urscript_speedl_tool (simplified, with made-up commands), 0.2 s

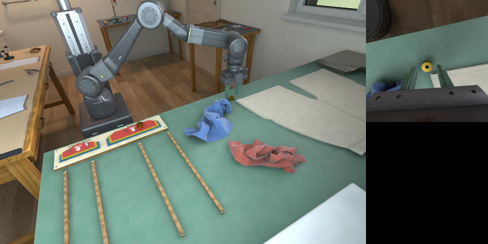R 200 488 824, 0 100 0, 94 0 34, 44. Base. Camera 1302, -5 61 79, 100 8 0

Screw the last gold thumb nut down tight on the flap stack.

speedl(in_tool([0.004, 0.002, 0.074, 0.00, 0.02, 0.39]), a=5)
rq_move(152)
set_base([0.000, 0.000, 0.00])
